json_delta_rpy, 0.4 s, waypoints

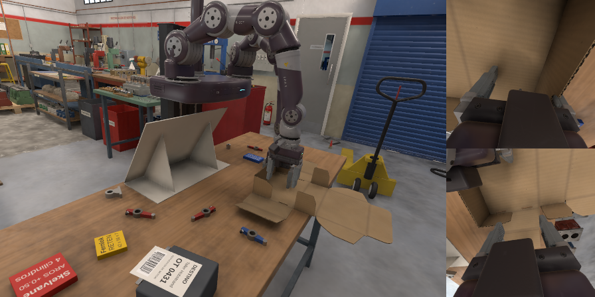R 455 -112 95, -1 0 -100, 100 9 -1, 76. L 391 13 14, 1 0 -100, -100 -5 -1, 94. Base. Camera 699 -810 463, -54 76 -36, 80 60 7

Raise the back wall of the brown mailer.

{"right": {"position": {"x": 78.2, "y": 8.3, "z": 4.7}, "rotation": {"roll": 0.0, "pitch": 0.1, "yaw": 0.0}, "grip": 1.00}, "left": {"position": {"x": 0.8, "y": 0.0, "z": -6.1}, "rotation": {"roll": -0.1, "pitch": 0.7, "yaw": -0.1}}, "base": {"forward": 0.1, "left": 0.1, "turn_left": 0.0}}
